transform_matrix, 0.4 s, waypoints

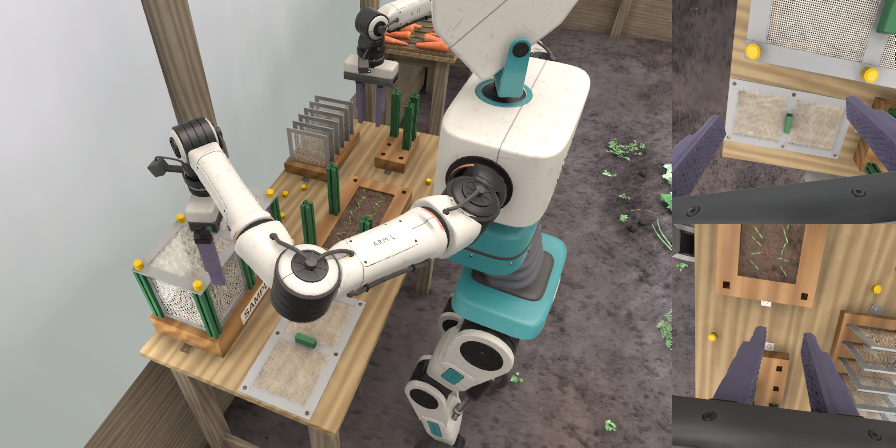R 430 -187 265, 0 1 -100, 100 9 0, 38. L 450 400 308, 0 0 -100, 42 -91 0, 128. Base. Camera -82 867 1025, 37 -61 -70, -87 -48 -4
right matrix: -0.093 0.996 0.002 0.430 0.996 0.093 0.008 -0.187 0.007 0.003 -1.000 0.265; gripper: 0.038
left matrix: 0.908 0.420 0.000 0.450 0.420 -0.908 -0.003 0.400 -0.001 0.003 -1.000 0.308; gripper: 0.128
base: 0.000 0.000 0.000

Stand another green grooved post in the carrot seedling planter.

right matrix: -0.092 0.996 -0.001 0.413 0.996 0.092 0.000 -0.330 0.000 -0.001 -1.000 0.264
left matrix: 0.908 0.420 0.000 0.450 0.420 -0.908 -0.001 0.400 0.000 0.001 -1.000 0.308
